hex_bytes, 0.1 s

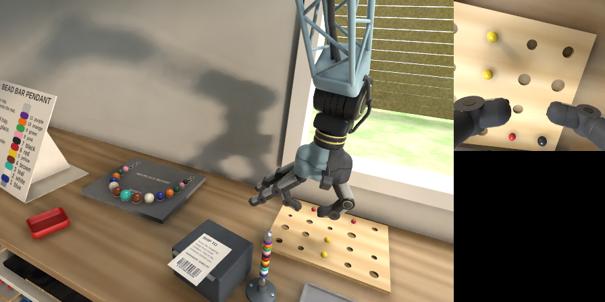R 202 403 511, -5 100 2, -95 -6 29, 34, tips 0 -30 157, 30 124 157, 0 27 160, -30 124 157. Camera 480, 2 44 90, 100 -3 0

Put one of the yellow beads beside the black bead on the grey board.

823754812800800800C73800800800800800800800800800800800800
